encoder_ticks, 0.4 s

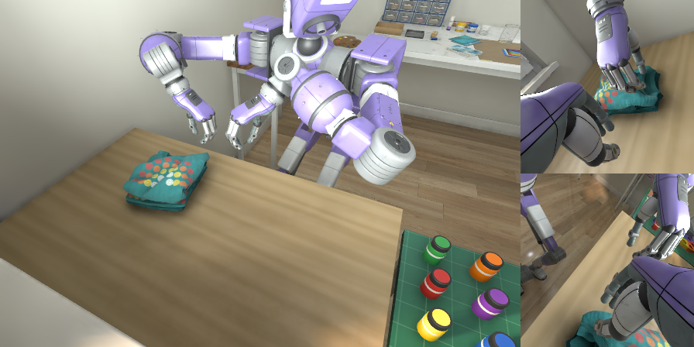R joints 126 57 -78 111 116 -83 -47, 438 -156 914, 3 -15 -99, -22 96 -15, 25, tips 15 27 124, 21 67 125, 4 67 125, -13 67 122. L joints 116 32 -66 139 59 -93 66, 410 -16 934, 9 -6 -99, -83 55 -10, 20, tips 15 -29 124, 21 -64 125, 4 -65 125, -13 -65 121. Torso joints 284. Base. Camera 897 420 1404, -58 -45 -67, -61 79 -1
3481,2695,1166,3315,3366,1107,1513,25,15,27,124,21,67,125,4,67,125,-13,67,122,3373,2407,1299,3629,2720,991,2797,20,15,-29,124,21,-64,125,4,-65,125,-13,-65,121,284,0,0,2048

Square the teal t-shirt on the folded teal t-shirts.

3494,2707,1180,3283,3379,1086,1521,25,15,27,124,21,67,125,4,67,125,-13,66,122,3374,2407,1300,3629,2720,990,2797,20,15,-29,124,21,-65,125,4,-65,125,-13,-65,122,284,0,0,2048
